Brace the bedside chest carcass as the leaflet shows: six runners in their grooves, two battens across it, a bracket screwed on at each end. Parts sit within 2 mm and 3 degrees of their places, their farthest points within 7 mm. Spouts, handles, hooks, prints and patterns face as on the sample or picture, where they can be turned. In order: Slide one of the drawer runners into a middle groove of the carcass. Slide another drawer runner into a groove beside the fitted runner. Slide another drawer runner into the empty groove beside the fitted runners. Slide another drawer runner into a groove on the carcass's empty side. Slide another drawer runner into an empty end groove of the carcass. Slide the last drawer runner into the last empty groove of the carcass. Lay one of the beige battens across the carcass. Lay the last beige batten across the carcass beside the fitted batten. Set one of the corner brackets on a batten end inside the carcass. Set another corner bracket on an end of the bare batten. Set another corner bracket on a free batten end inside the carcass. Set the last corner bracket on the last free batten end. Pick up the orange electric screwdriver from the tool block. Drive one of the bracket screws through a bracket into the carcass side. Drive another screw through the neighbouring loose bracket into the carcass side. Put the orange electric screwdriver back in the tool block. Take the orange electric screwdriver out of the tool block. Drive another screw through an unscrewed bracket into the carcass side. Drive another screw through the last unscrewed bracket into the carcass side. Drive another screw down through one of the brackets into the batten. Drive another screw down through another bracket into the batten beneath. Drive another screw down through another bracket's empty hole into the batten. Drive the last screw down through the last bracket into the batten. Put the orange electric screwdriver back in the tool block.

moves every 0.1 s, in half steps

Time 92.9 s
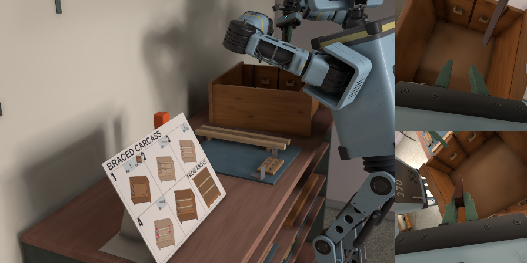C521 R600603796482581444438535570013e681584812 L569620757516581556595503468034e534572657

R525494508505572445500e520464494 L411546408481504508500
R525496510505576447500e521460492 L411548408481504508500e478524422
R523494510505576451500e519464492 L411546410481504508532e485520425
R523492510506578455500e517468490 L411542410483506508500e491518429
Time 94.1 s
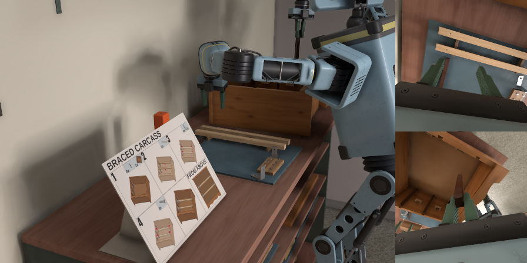C521 R617599802495599488599507516013e694564806 L510650696505599516590503457066e529587615

R523496508515584485500 L413546410480506506500
R521502508513574489500 L415546414482504506500
R517508506511558491500 L422546421483504508500
R511512505507538493500 L438544438486502505500
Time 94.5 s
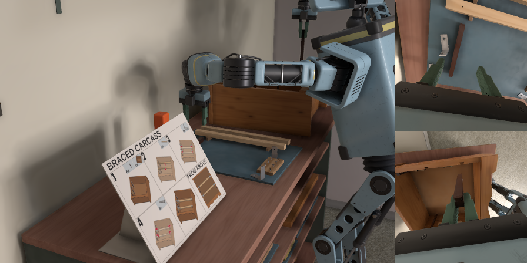C521 R621600804499600499594500466013e697561804 L493660677501600503588500453066e529591610

R504512504504522498500 L458536458490502503500
R502508502 L478526478
R502502500e499512506 L491518493498500502500
Re496508504
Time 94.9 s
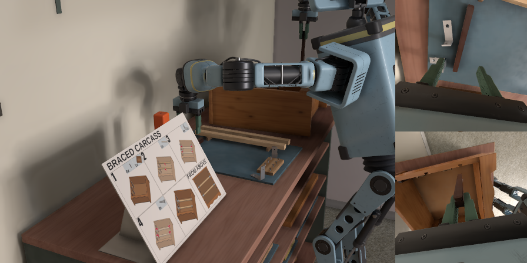C521 R621602804500600500592500460013e697562804 L488666673500600500588500453066e529594610

hold
R500498500500500500500
R500500500
R500502500 L500502500500500500463
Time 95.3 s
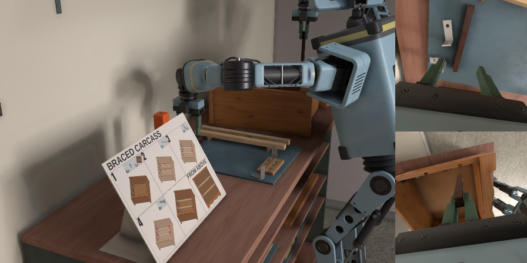C521 R621602804500600500592500460013e697562804 L488666673500600500588500453065e529594610

R502502504 L500508500
R507504507 L498518502
R509508513500502498500 L496530502500502500500
R512510517502502498500 L496540504e497506512
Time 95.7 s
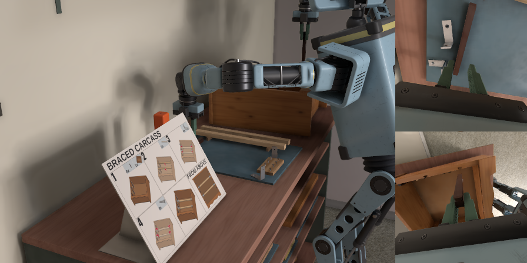C521 R623603806501600500591499460013e698563805 L488671673500600500588500452029e529595611

R514510517 L496550504
R511508513 L498554502500502502500
R507506509500502500500 L500554500
R504502504 L498542502
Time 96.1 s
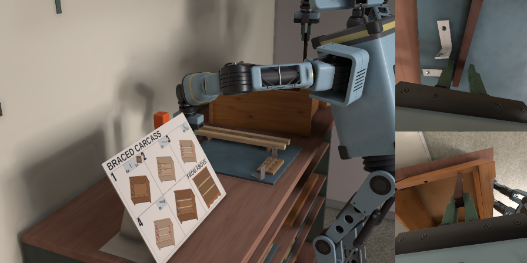C521 R625605809501600501591500459013e700564805 L487682674500600500587500451029e528599614

L498532502
R500500500 L500520500
L500508500
L500502500
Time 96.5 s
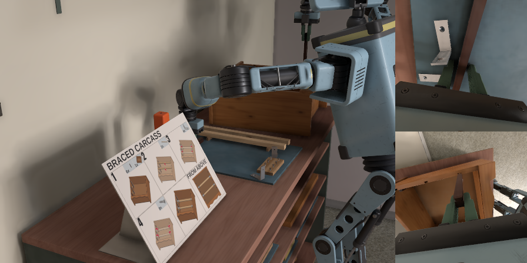C521 R625605809501600501591500459013e700564805 L487686674500600500587500451029e528601616

hold
hold
R500502502 L500500500500500500471
hold
R500506500
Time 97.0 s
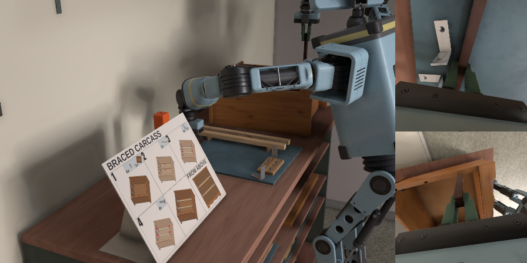C521 R625605809501600501591500459013e700565805 L487686674499600500587500451014e528601616

R500508498
R500508500
R500510500
R500516500
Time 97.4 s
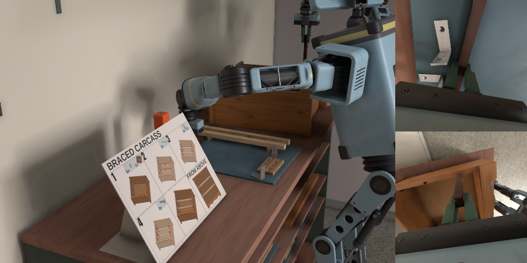C521 R625607809501600501591500459013e701565806 L487686674500600500587500451013e528601616

R500520500
R502514500
hold
R500500500
hold
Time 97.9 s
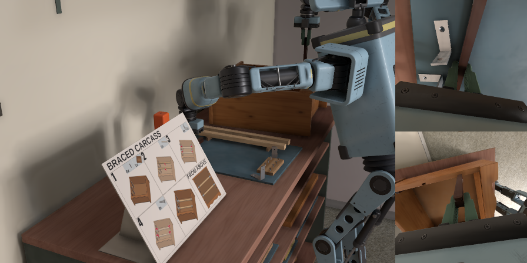C521 R625610809500600501591500459013e701567806 L487686674499600500587500451013e528601616

hold
hold
R500508500
R500520500
R500536500
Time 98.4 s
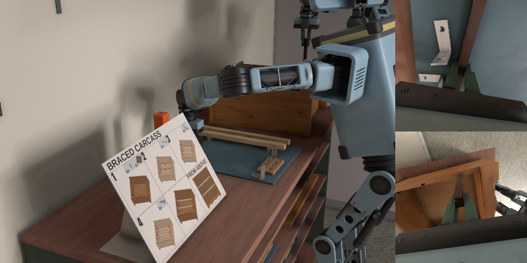C521 R625612809501600501591500459013e701567807 L487686674499600500587500451013e528601616

R500552500
R502564500
R502572500
R500576500
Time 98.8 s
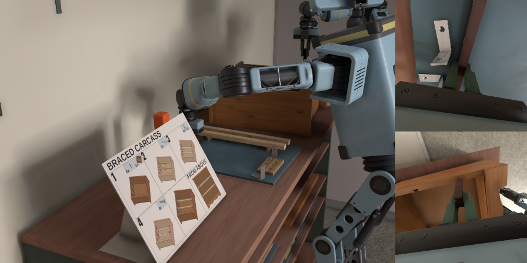C521 R625625809500600501591500459013e702573809 L487686674500600500587500451013e528601616

R500576500e499518506
R502576498e497520506
R502574498e497526508
R502572500e493522507
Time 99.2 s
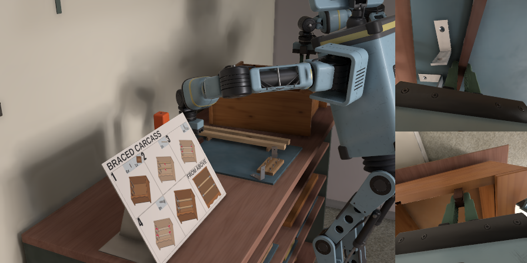C521 R625642809500600502591500459013e701578810 L487686674500600500587500451013e528601616

R502566500e491520507
R502554498
R502538498
R502526498
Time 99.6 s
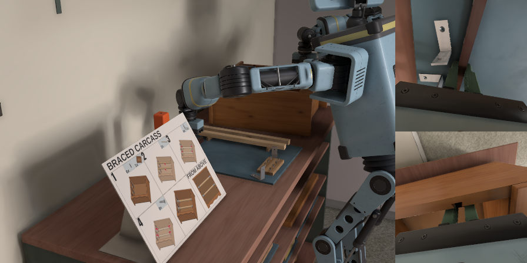C521 R625653809501600502591500459013e700581811 L487686674499600500587500451013e528601616

R504528500
hold
hold
R502514500
R500502500
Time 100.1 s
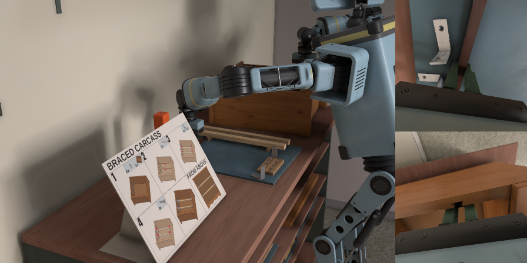C521 R625653809501600502591500459013e700581811 L487686674500600500587500451013e527601616

R500500500
R500500498498500500515
hold
R500498500500500500500
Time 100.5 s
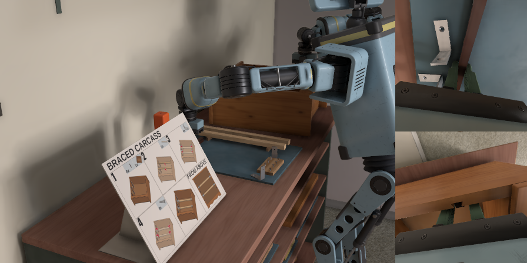C521 R625653809501600501591500459028e700582811 L487686674500600500587500451013e527601616

hold
R500496500
R500488500 L500492500
R498474498 L502482502
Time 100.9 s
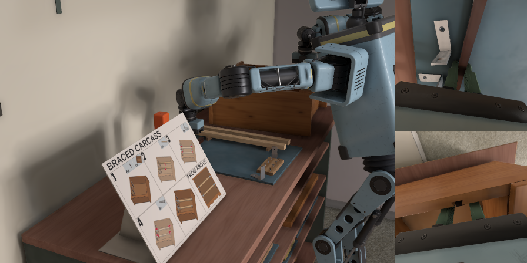C521 R625651809501600501591500459028e700581811 L487685674500600500587500451013e528601615

R498452498 L507460505502502498500
R498436496 L515440513503504494500
R500436496e501472492 L526416522505506491500e503464492
R500448498 L533398531505510489500
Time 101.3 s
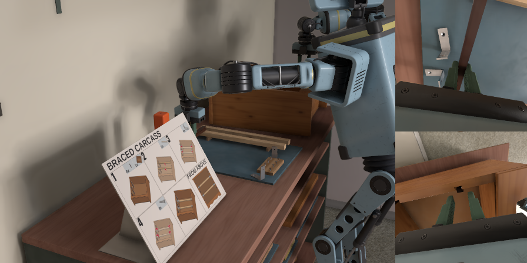C521 R624639808500600501591500459028e701577810 L491672677503600503586499449013e528596613

R500468500 L540388536505512487500
R498486500 L544386540507512485500
L544382542508512483500
R500500500 L546382542508514483500
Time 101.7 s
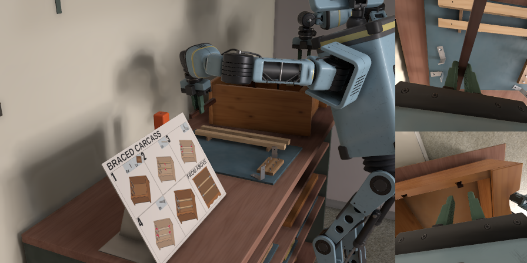C521 R624634808500600501591500459028e701575809 L500647686514599507580493441013e529588614

L548388544509514485500e502458524
L551396549509512487500
L560418557511512487500
L571442568511512485500
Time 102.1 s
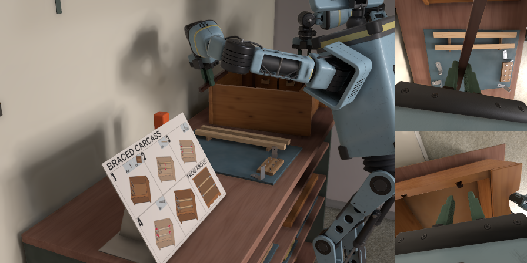C521 R624634808501600501591500459028e701575809 L511624697525596513573490433013e529580620

L582468579511512487500
L591486588511512487500e497490553
L595496593511512487500e499492556
L597498595513512487500e500496562
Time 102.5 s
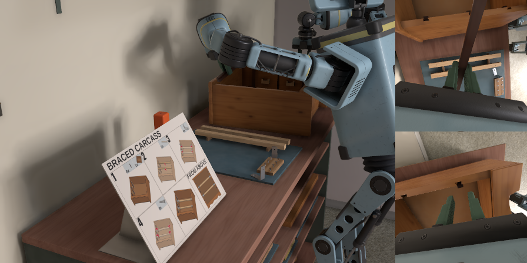C521 R624635808501600501591500459028e701575809 L530619715535592517565489425013e528578632

L597500593513512487500e502500564
L595502593513512487500e503508574
L595498593513510487500e507508576
L597498593515510487500e511508577
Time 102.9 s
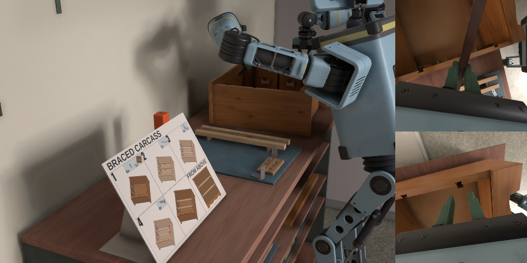C521 R624635808501600501591500459028e701575809 L552619736546586521557490419013e529579648

L597496593515510489500e518506579
L595498593515510489500e522512582
L595500593515510489500e528514586
L593500594515510489500
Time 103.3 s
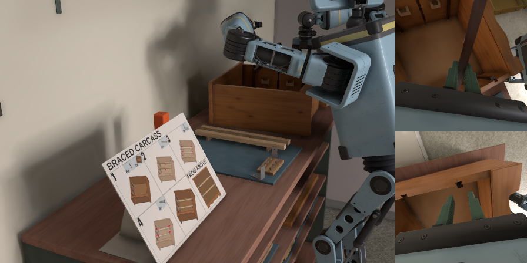C521 R624635808501600501591500459028e701575809 L573619757555579526550494413013e534581667

L589498588515510489500
L580498579513508491500
L562498560511504493500
L542500542508504495500
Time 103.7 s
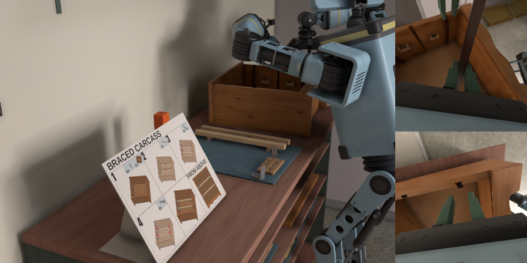C521 R624635808501600501591500459028e701575809 L591618774562572530544499410013e542585683

L520500522504502498500
L507500507
hold
L500500500
hold
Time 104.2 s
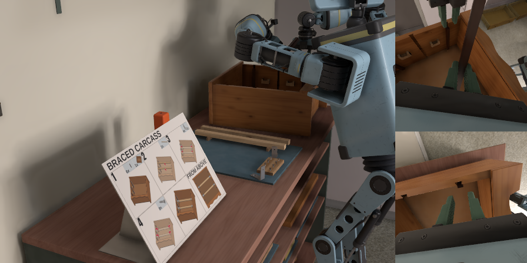C521 R624635808501600501591500459028e701575809 L593618777563571530543500410013e544586686

hold
R500494498498490502500
R497488494499478506500
R495478488497460512500
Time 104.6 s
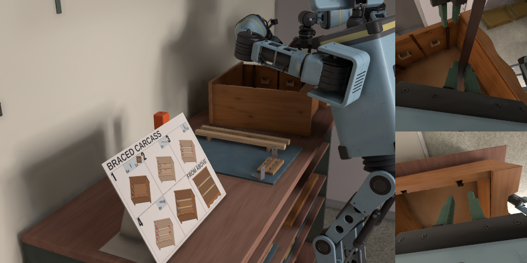C521 R624633807499600500594502466028e702575809 L593618777563571530543500410013e545586686

R492468483498442518500
R490460479498428524500
R490456477499420530500
R490452477503416532500e536510495
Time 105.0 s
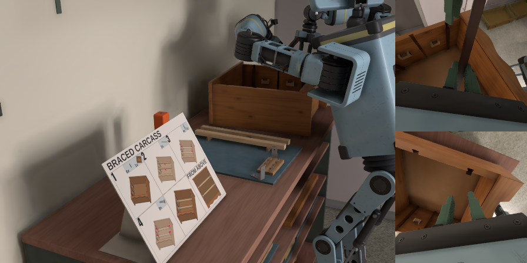C521 R622625803482598494597518517028e708578809 L593618777563571530543500410013e545586686

R490452475509416533516e532510495
R490450475514418537500e530514495
R490452477516420539500e530516495
R490452477520420538500e524514496
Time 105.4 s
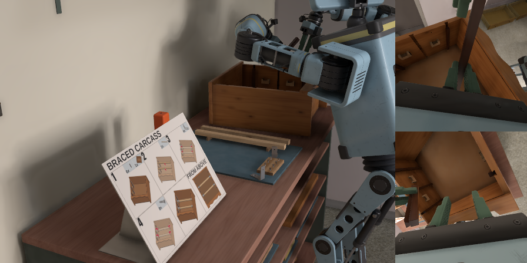C521 R620614797463592485560536572044e715581808 L593618777563571530543500410013e545586686

R490450475524422540500e524514496
R490448475526426544500e522510494
R490450477530428545500
R490454477532434545500
